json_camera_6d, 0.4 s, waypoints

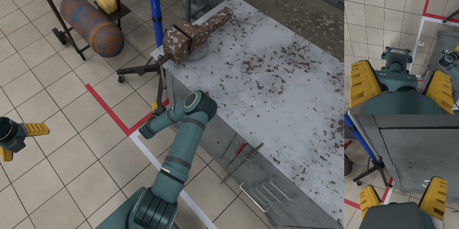R -30 -36 1165, 42 -55 72, 89 39 -23, 87. L -448 90 690, 5 43 90, 75 -62 25, 87. Camera 1772, -5 -43 -90
{"right": {"position": [-0.030, -0.036, 1.165], "rotation": [0.150, -0.738, -0.658, 0.894, 0.386, -0.229], "gripper": 0.087}, "left": {"position": [-0.448, 0.090, 0.690], "rotation": [-0.665, -0.661, 0.347, 0.745, -0.617, 0.254], "gripper": 0.087}}

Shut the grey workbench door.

{"done": true}
